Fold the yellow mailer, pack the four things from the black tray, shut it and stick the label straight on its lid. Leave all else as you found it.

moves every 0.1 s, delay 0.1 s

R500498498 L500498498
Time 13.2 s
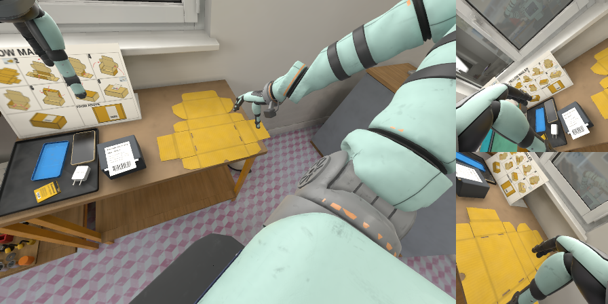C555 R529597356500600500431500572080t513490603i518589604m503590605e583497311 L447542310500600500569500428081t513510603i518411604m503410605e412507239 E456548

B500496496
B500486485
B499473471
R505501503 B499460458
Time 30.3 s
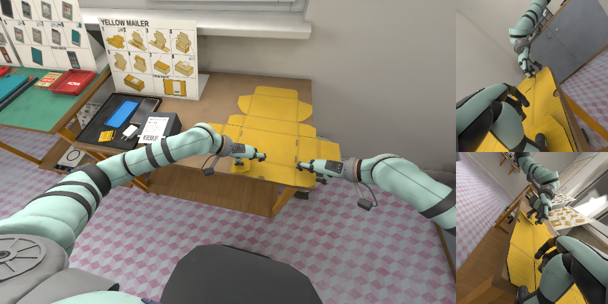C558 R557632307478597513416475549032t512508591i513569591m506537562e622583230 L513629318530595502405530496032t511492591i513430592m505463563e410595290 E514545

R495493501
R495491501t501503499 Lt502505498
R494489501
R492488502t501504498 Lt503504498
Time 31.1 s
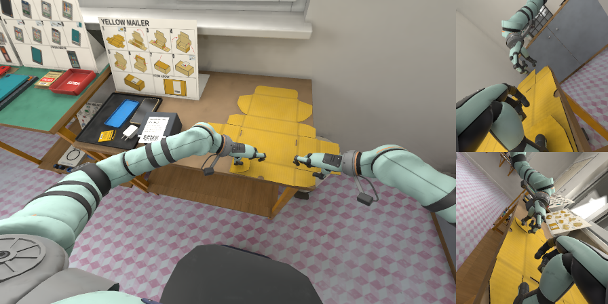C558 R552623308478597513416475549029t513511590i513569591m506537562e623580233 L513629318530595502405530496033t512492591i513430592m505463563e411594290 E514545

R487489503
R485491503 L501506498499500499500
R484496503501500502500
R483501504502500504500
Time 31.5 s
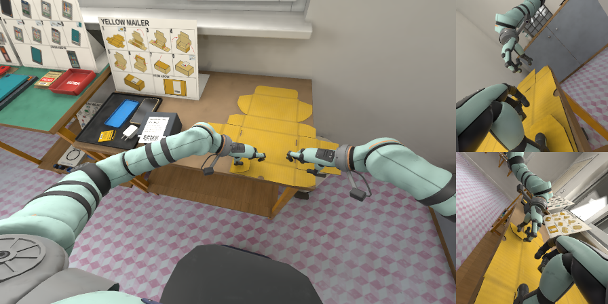C558 R546619309478597513416474548030t513510591i513569591m506537562e622579237 L512629318530596502405530496032t512491591i513430592m505463563e411594290 E514545

R484504504503500506500
R485504503504500507500
R486504503505500508500 Lt504503499
R487506503505500508500
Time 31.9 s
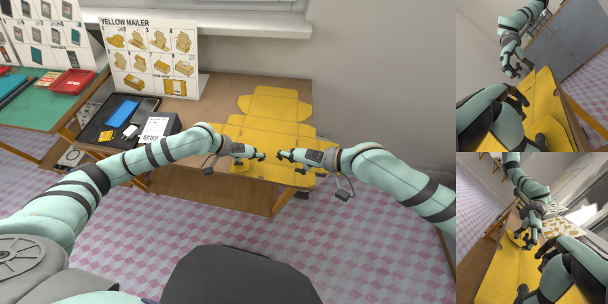C558 R539621311469593518419464547031t513510591i513569591m506537562e618585238 L512629318529596502405530496032t512491591i513430592m505463563e411594290 E514545

R489508502504500507500
R492510501504501506500
R495511501504501505500 Lt504502499
R497508500502500504500 L501503498
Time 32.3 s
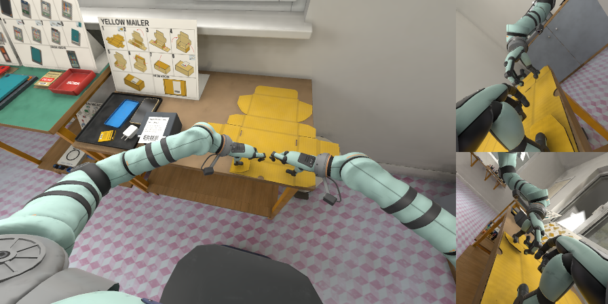C558 R534625312460588524424453544031t513510591i513569591m506537562e614592236 L512629318530596502405530496032t512491591i513430592m505463563e411594290 E514545

R505490499499500498500 L497488500500501493500
R515469498496500492500 L491469502500501488500
R522462499493500489500 L483459508500500495500
R527467503492500487500 L478462514500500506500t499500499
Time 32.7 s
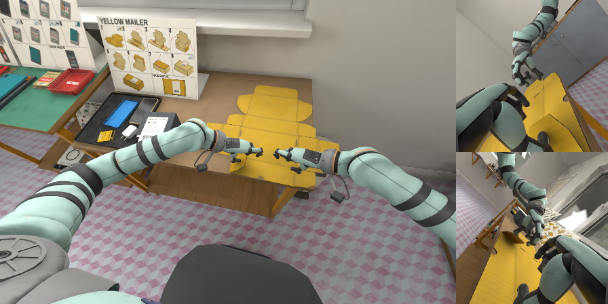C559 R538619312465591521421459546031t513510591i513569591m506537562e616588236 L509621319538593502407538497033t516492591i513430592m505463563e406592288 E514545

R530477514494499489500 L480471524499500510500t497499500
R530487524496499493500 L484482534499500508500
R528495532 L489493541500500505500
R526501536 L493500545500500502500
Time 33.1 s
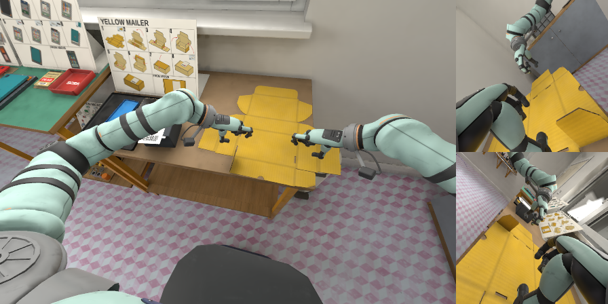C559 R551611320477597513416474548031t513510591i513569591m506537562e622574243 L501611332526596501404526497032t513491591i513430592m505463563e403580296 E514545

R525504537 L496503545
R525504537 L497503545
R524505537 L496505545
R523508535 L496508544
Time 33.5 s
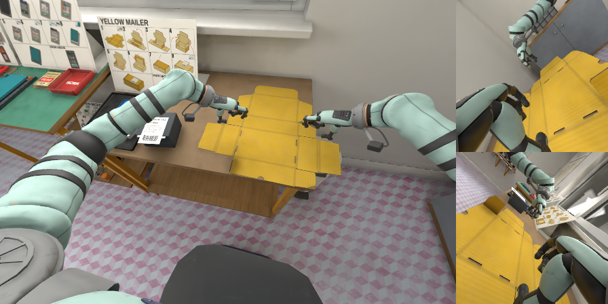C559 R563612336477596513416474548031t513510591i513569591m506537562e616575251 L499612352526597500403526497032t513491591i513430592m505463563e412578301 E514545

R518520529 L498519536
R512531521 L500530526
R506523511 L500523513
hold
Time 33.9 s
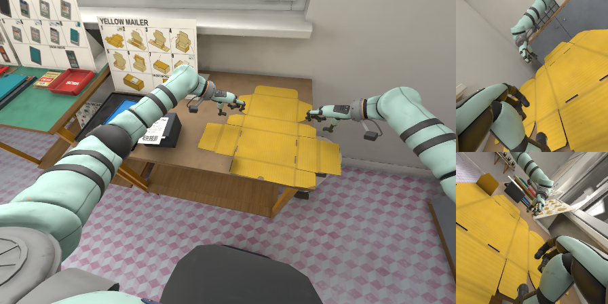C559 R570622348476596512416473548031t513510591i513569591m506537562e606578261 L498622366526597500403526497032t513491591i513430592m505463563e426579306 E514545

R500500498 L499500498
R499499498500501499500
hold
hold
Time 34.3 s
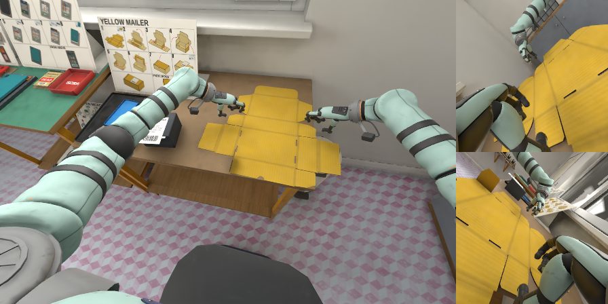C559 R570623349478597513416474548031t513510591i513569591m506537562e605579262 L498623367526597501403526497032t513491591i513430592m505463563e427580306 E514545

R500499499
L500498499
R500498498
R500498497
hold
